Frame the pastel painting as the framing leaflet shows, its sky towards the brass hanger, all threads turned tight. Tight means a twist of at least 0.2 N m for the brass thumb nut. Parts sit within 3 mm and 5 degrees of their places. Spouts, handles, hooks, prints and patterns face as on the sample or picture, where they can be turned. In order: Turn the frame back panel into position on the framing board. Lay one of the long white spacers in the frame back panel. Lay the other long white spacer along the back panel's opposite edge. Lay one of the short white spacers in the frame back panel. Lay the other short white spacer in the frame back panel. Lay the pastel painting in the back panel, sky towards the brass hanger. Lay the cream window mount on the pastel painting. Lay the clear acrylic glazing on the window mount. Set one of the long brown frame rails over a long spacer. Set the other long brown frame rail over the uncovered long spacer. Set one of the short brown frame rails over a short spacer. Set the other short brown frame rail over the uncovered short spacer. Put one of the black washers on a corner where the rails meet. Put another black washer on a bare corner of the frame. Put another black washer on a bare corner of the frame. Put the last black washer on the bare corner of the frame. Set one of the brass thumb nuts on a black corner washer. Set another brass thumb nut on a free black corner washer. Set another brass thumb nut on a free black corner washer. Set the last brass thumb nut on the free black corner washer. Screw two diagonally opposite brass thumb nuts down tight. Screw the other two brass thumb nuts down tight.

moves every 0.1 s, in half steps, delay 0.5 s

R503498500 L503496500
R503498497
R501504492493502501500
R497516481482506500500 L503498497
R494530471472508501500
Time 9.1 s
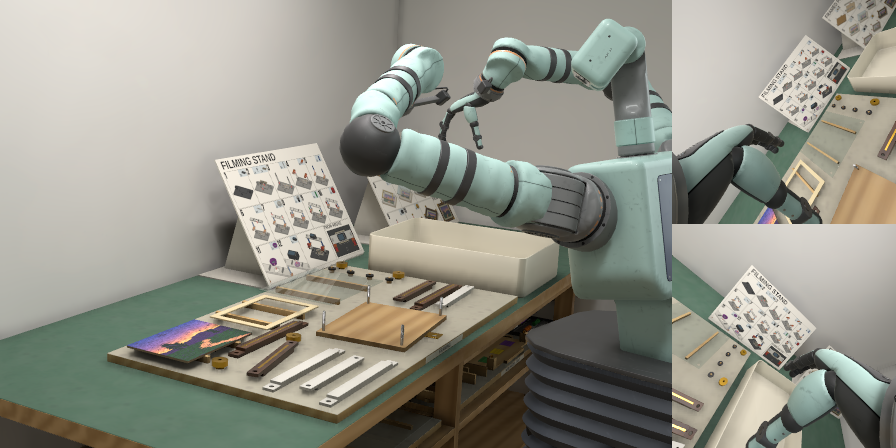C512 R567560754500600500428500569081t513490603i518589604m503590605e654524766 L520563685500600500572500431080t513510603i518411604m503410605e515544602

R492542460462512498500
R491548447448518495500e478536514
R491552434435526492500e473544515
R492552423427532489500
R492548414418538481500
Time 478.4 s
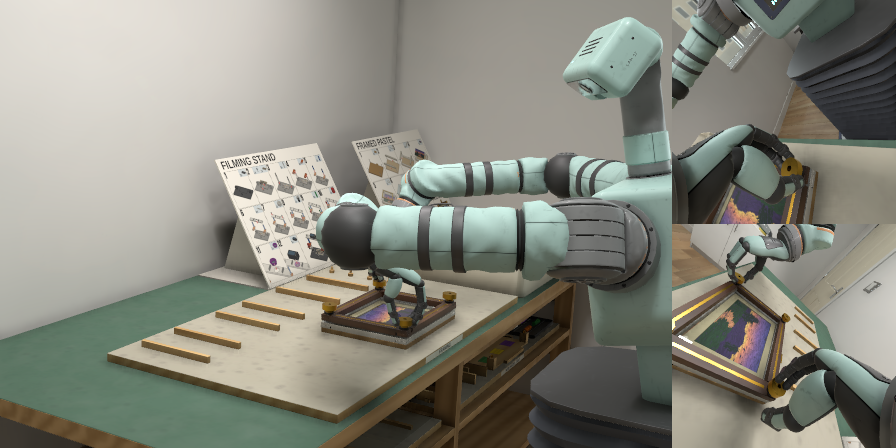C512 R530622712499600499423498436034t513516605i520562606m505563606e619571727 L534625648500600500406500467017t516475604i520444605m505446604e509572570

Rt500498500i500502500m500507502 Lt496477491i498513496m500508497
Rt500495500i500506500m500512501 Lt498492498i499504499m500503499
R504516502i500506500m500512501 L500498497t500501500i500499500m500499500
Ri500507500m500513501 Lt500501500i500499500
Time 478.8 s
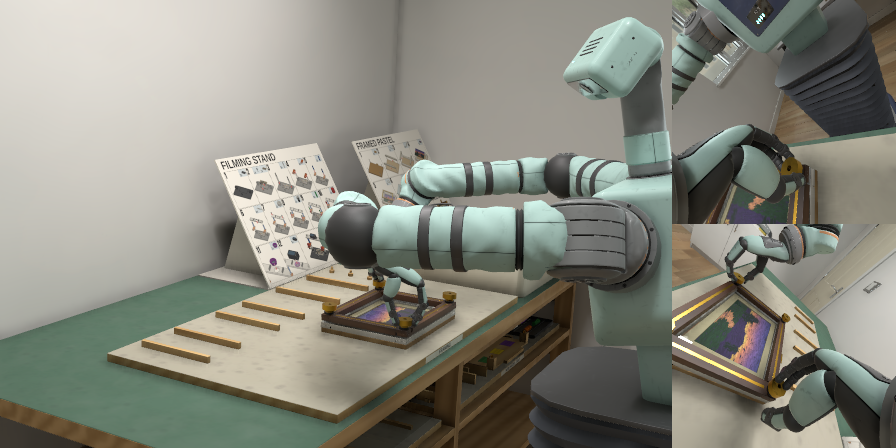C512 R530622712499600499423498436034t513516605i520562606m505563605e619571727 L534625648500600500402500480017t518475604i520444605m504447604e510572574

R500510500 Lt499501500i500498500m500498500
R500492497i500505501m500511502 L499496498t499501500i500498500m500497500
R507472496503502497500i500505501 L499492498t498506500i500494500m500494500
R541458496502510499500i500501501m500503501 L500476497t496513500i500489500m501487500
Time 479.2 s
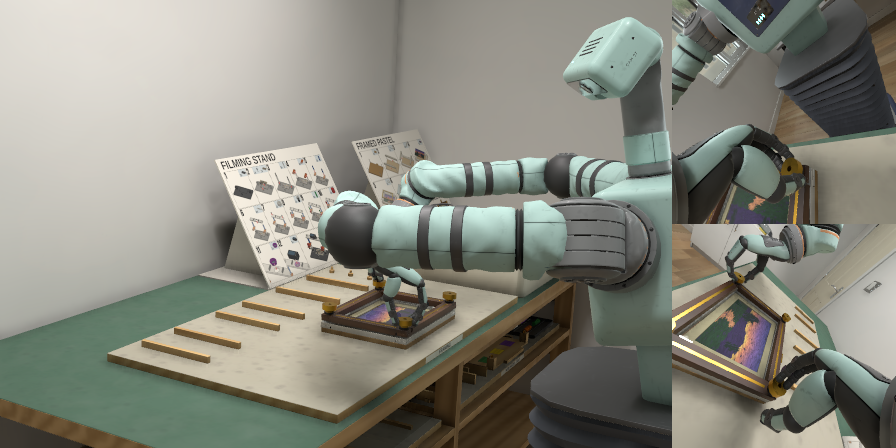C512 R530622712499600499423499436038t513514605i520564605m505564605e619571727 L534625648500600500402500481018t518476604i520443605m504447604e510572574

R581458496502520499500i500498500m500494500e582456519 L501458492500496500500t496511500i500490500m501490500
R602464497500524500500i500497500m500492499e601452513 L490456469500480500500t496507500i500495500e489472459
R607472498500524500500m500493499e605456505 L474466446500462500500t497502500i499500500e485472421
R605474497499524498500 L461478430500452500500i500502500
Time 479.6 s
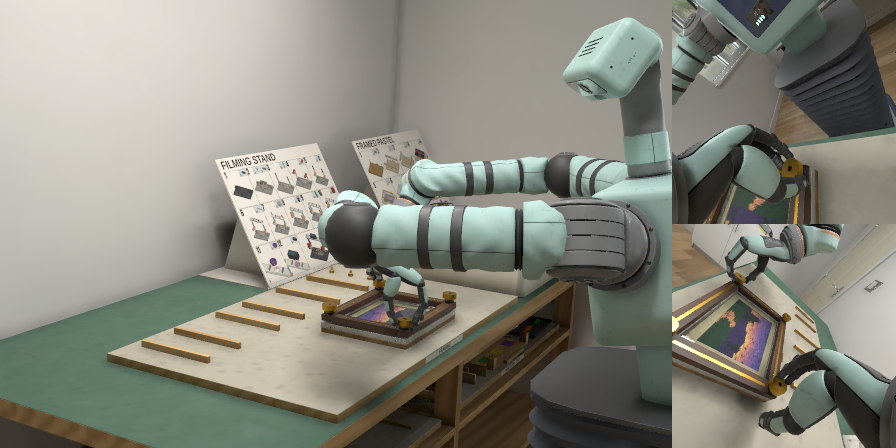C512 R530621713500600500423500436048t512512605i520570605m505574606e619571727 L534625648500600500402500481023t518478604i520440605m504443605e510572574

R601478495499524498500 L458488426502448499500m501500501
R590480497499522498500 L458490426502446499500
R575484499499518498500 L459488427499448498500
R544490499499510498500 L459488427499448498500
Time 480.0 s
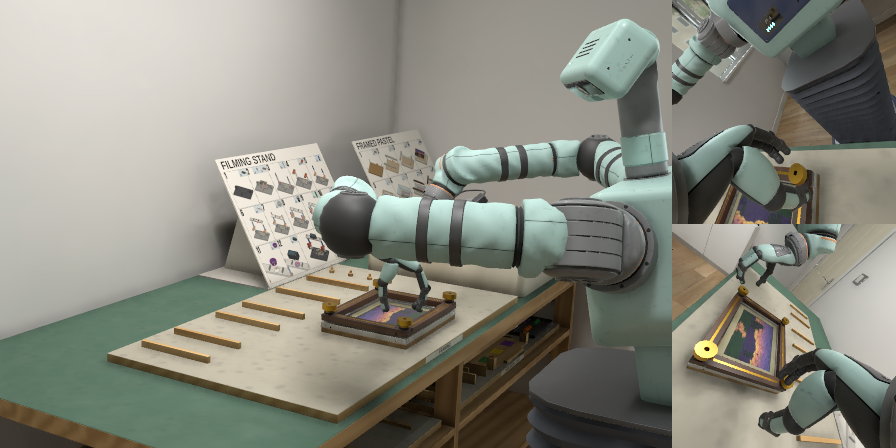C512 R548613713499600501415500448045t513511605i520569605m505570606e636562731 L531617644499600500404499471045t514489604i520431605m505433605e509567570

L459488427500448500500e528474407
L459488427500448500500e535468415
R500498500 L459490427499448498500
L462490428499446498500
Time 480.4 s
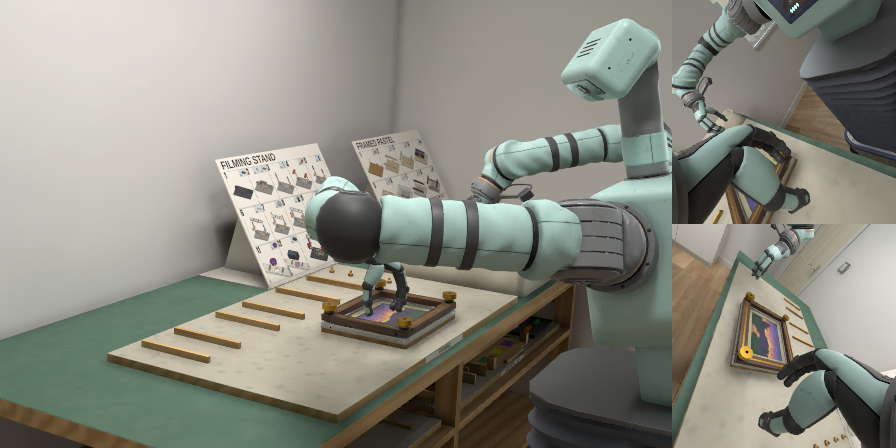C512 R568609712499600501407500463044t513511605i520568605m505568605e659552728 L522614628500600501424500435044t513489604i520432605m506433606e508563545

L462486428498446501500
L460486426498448501500
L460488429500450500500
L466490439500456500500
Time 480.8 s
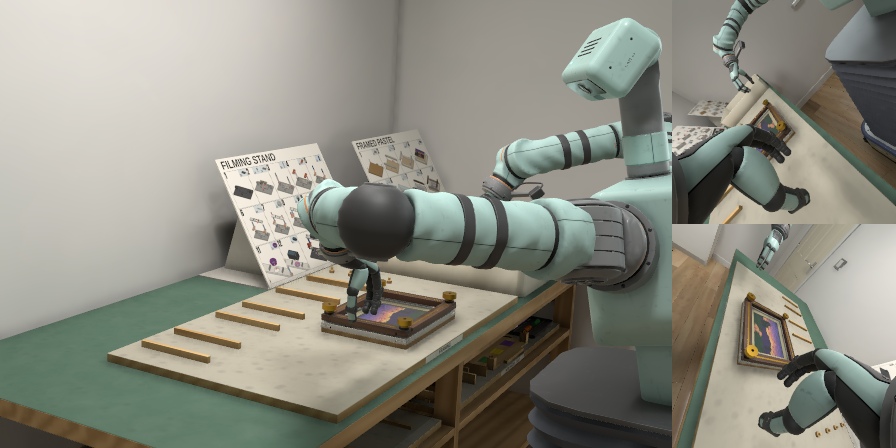C512 R571608712500600500406500466044t513511605i520568605m505568605e664549726 L513612612500600501455500410044t513489604i520433605m506433606e514557524

L474492451500464500500
L484494472499478498500
hold
L502498499498500501500
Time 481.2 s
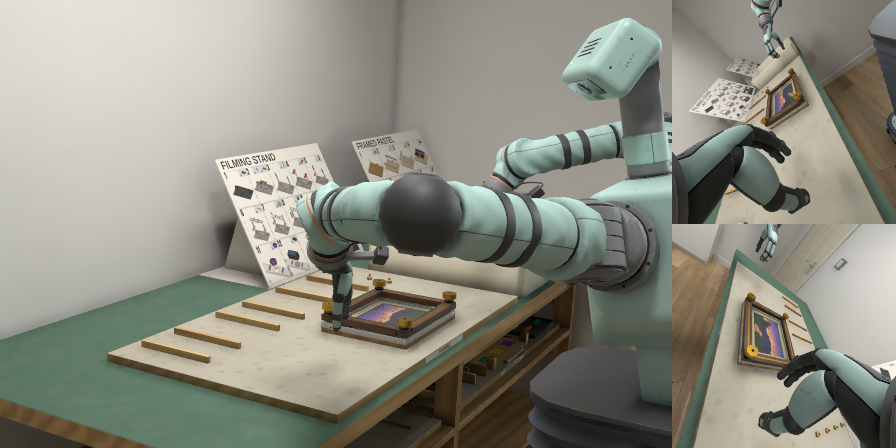C512 R572608712500600500406500466044t513511605i520568605m505568605e664549725 L504609596500600500495500400044t513489604i520433605m506433606e526551508

hold
hold
hold
hold
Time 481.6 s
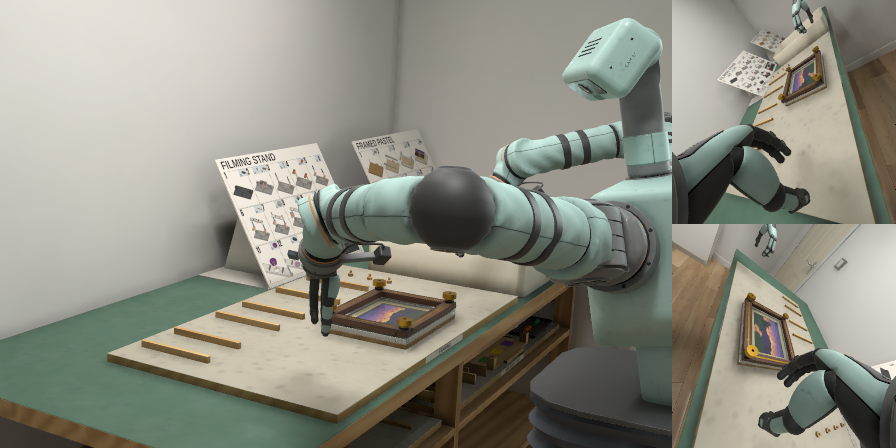C512 R572608712500600500406500466044t513511605i520568605m505568605e664549726 L499608587501600500518500402044t513489604i520433605m506433606e533548501

hold
L503496500
hold
hold
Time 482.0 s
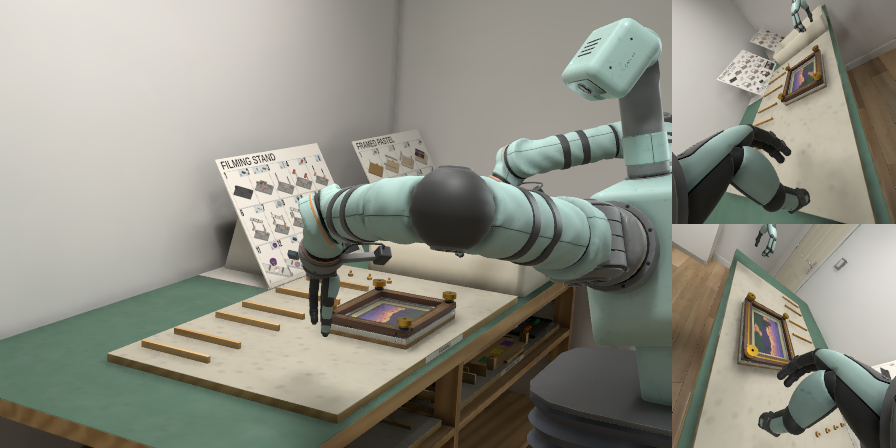C512 R571608712500600500406500466044t513511605i520568605m505568605e664549726 L499608587500600500517500402044t513489604i520433605m506433606e533548501

hold
hold
hold
hold
